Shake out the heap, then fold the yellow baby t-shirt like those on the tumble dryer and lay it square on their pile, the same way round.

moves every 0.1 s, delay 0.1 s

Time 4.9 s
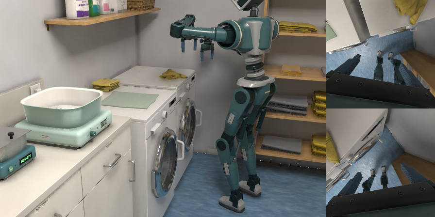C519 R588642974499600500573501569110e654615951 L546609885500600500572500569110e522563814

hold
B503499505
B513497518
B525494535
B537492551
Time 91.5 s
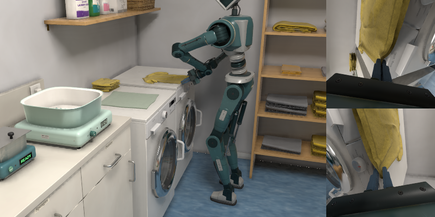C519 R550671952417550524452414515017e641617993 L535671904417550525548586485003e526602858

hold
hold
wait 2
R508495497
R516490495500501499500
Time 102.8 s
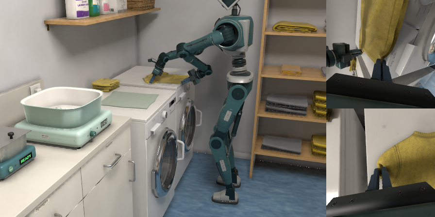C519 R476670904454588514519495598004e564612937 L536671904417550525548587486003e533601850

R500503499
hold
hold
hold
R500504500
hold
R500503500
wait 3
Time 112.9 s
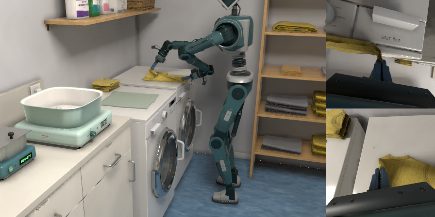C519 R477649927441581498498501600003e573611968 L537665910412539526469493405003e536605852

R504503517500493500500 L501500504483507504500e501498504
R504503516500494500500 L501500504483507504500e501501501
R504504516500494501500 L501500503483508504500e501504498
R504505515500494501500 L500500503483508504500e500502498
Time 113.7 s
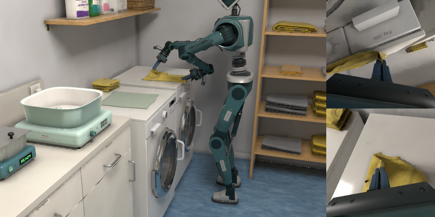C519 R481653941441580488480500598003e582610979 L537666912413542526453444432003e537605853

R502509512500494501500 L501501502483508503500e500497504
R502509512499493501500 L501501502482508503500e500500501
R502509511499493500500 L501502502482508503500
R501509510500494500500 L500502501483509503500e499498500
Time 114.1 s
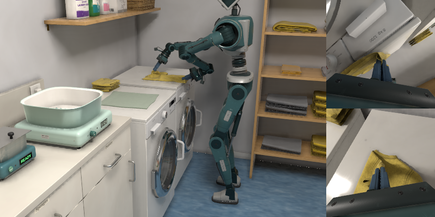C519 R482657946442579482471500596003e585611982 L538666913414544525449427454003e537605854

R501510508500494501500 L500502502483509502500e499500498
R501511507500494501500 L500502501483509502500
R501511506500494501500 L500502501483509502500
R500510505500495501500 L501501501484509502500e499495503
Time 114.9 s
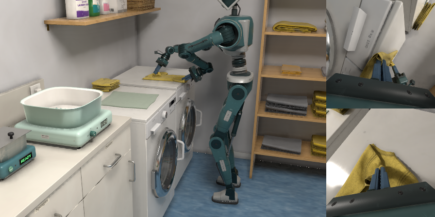C519 R482664950444579474458500591003e586611982 L538667914416548525449414494003e536603855

hold
hold
R501502500500501500500 L500500500498501501500
R502503500500503500500 L500500500496502501500
R503505500500505500500 L500501500494504501500e500503496
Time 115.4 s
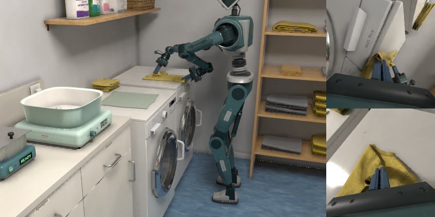C519 R482664950444579475459500591003e586611982 L538667914416548525449414494003e536603855

R503505501500507500500 L500502500493505501500e500507493
R503506500500508500500 L500502500492505501500
R503506501500507500500 L499501500492505502500
R503505501500506500500 L500500501493504501500
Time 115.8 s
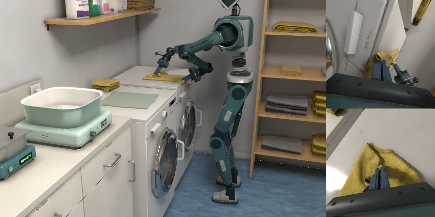C519 R484666950442579481469500595003e588613982 L538668914417549525451413507003e536603854

R502504500500504500500 L500501500495503501500
R501502500500502500500
hold
hold
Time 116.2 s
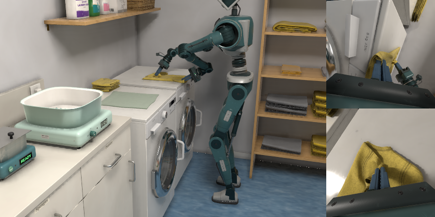C519 R485667950441579483473500596003e589614982 L537668914417549525453413514003e536602855

hold
R500500500500500500521
L500500500499500500500
hold
hold
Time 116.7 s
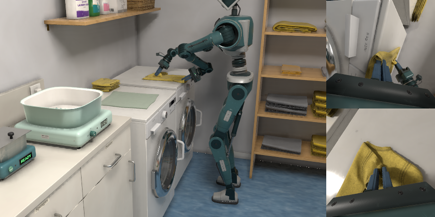C519 R485667951441579483473500596016e589614982 L537668914417549525453413514003e536602855

hold
hold
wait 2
R504493501
R509486503500500499508
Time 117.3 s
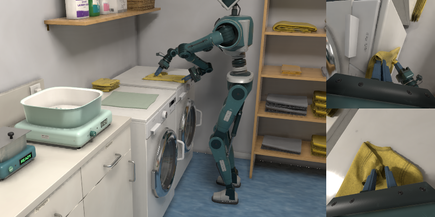C519 R485667951441579483473500596024e589614982 L537668914417549525453413515003e536602855

R514478505501502497500
R516473504501505494519
R517471501502507491500
R517472498502509488523
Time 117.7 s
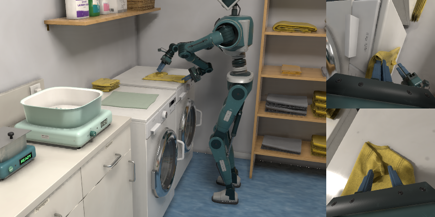C519 R491656952446583487479501598048e591609987 L537668914417549525453413515003e536602855

R517473497502510486500
R517474496502510485523
R517473497503510485500
R516474496502510486515
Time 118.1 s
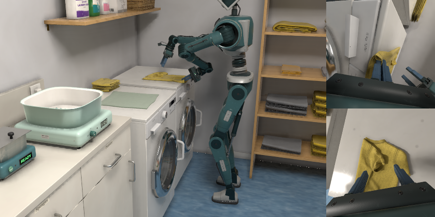C519 R497646951460592495492501600077e587605987 L537668914417549525453413515003e536602855

R513478497502508489500e487485497
R510484498501506492500
R506491499501503495500
hold
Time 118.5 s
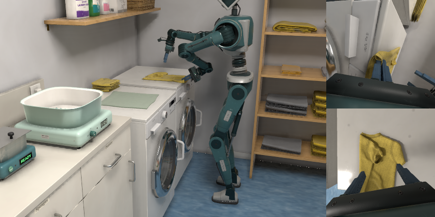C519 R503638949473596501502500600088e582600986 L537668914417549525453413515003e536602855

hold
hold
hold
R497507498500503500490
R493515495499506499469
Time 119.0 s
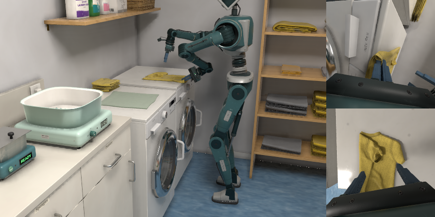C519 R503638949474597501503500600088e581599986 L537668914417549525453413515003e536602855

R489524492499509498500
R486528489499511498460
R485532488500512498468
R485532489500512498467
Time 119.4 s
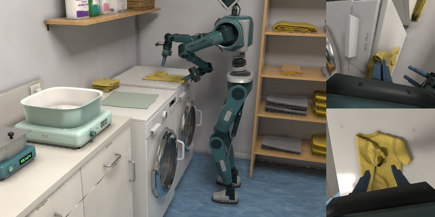C519 R498648946477597503517501599055e578602980 L537668914417549525453413515003e536602855

R488525491500509499500
R491518494500507499500
R495510497
hold
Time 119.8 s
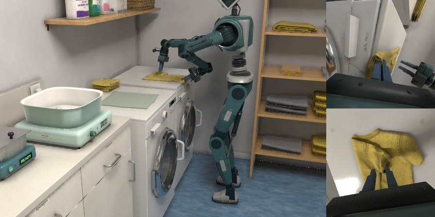C519 R493658943481598506529500596026e573606972 L537668914417549525453413515003e536602855

hold
hold
R500509500
R501518500
R501524500
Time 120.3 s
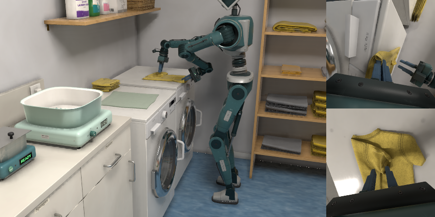C519 R493661943480598506529500596026e573608970 L537668914417549525453413515003e536602855

R501522500499500501500
R500514500
hold
hold
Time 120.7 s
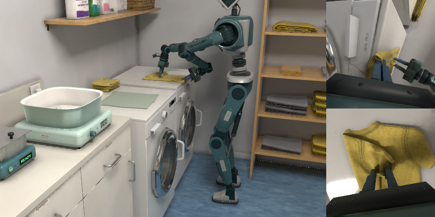C519 R494668943480598505529501596026e574610970 L537668914417550525453413515003e536602855

hold
hold
R500500501500500500474
hold
hold
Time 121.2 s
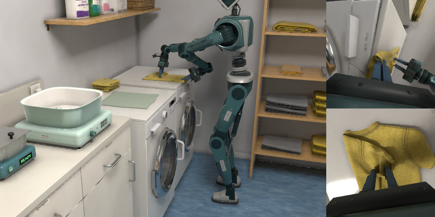C519 R493668943480598505529501596026e574610970 L537668914417549525453413515003e536602855

hold
hold
hold
hold
hold
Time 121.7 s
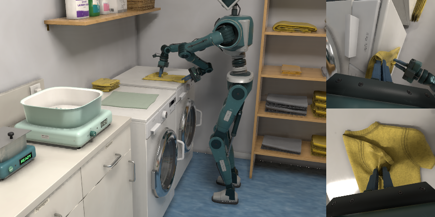C519 R493668943480598505529501596008e574610970 L537668914417549525453413515003e536602855

hold
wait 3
R499496497501500500500
R498492495501500501500
R496487492
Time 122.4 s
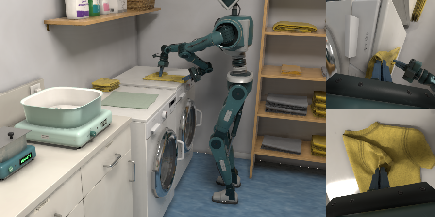C519 R493668943480598506529500596002e574610969 L537668914417549525453413515003e536602855

R495485491501500502500
R494485488
R494487486501500501500e491492493
R493488483
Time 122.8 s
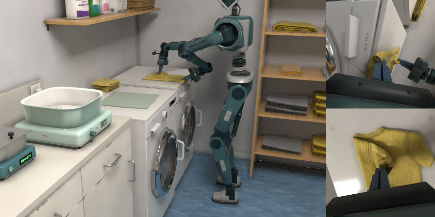C519 R492662939478597507528500596002e572608968 L537668914417549525453413515003e536602855

R493490483
R493491481
R493491483
R494493485
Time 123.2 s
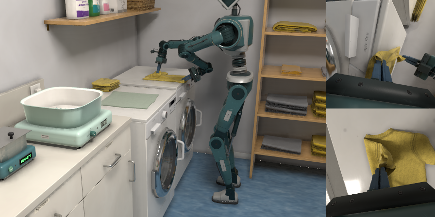C519 R489658932477597507529500596002e568606963 L537668914417549525453413515003e536602855

R495495490
R497497495
hold
hold
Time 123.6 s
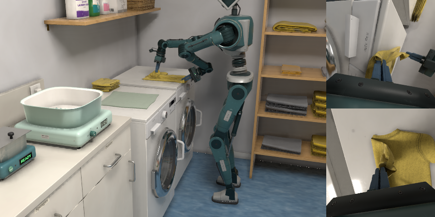C519 R487655927477597507529500596002e565604959 L537668914417549525453413515003e536602855

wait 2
R499498496
R496495492
R493491487
R491491484500500501500
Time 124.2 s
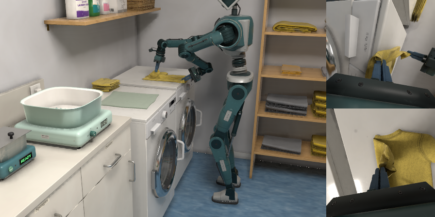C519 R485654925477597507529500596002e564604958 L537668914417549525453413515003e536602855

R491496482502500502500
R491502482504500502500
R492507482506500502500
R492510483506500503500
